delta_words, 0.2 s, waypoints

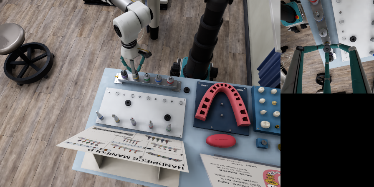R -86 783 514, 0 100 0, -83 0 -56, 24, tips 0 -19 199, 16 9 199, -16 9 199. Base. Camera 868, -7 89 45, 100 8 0

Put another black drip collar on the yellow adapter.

R down 16 tipaway 0 close 15t500506498i490495497m509494497 B500500500
